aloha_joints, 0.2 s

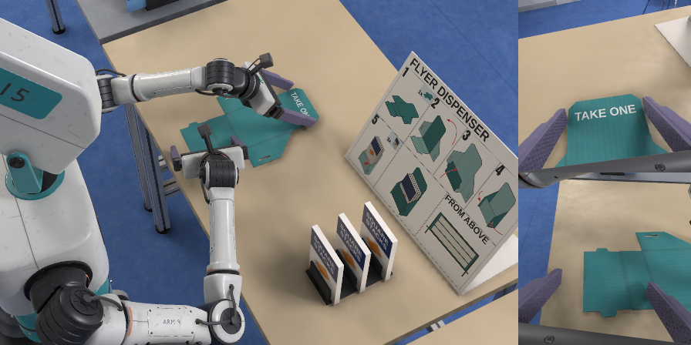R joints 50 5 -63 91 -120 56 -12, 439 217 20, 12 78 -61, 99 -17 -3, 128. L joints 45 31 -36 90 -156 71 33, 689 248 26, 73 0 -68, 1 -100 0, 115. Torso joints 316. Base. Camera 99 -971 1573, 22 55 -80, 92 -39 -1
[0.779, 0.535, -0.630, 1.574, -2.723, 1.235, 0.574, 0.90, 0.877, 0.090, -1.108, 1.591, -2.098, 0.983, -0.203, 1.00, 0.316, 0.000, 0.000, 0.000]

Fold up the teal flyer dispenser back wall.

[0.757, 0.564, -0.617, 1.664, -2.761, 1.232, 0.609, 0.88, 0.874, 0.088, -1.111, 1.579, -2.088, 0.990, -0.203, 1.00, 0.316, 0.000, 0.000, 0.000]
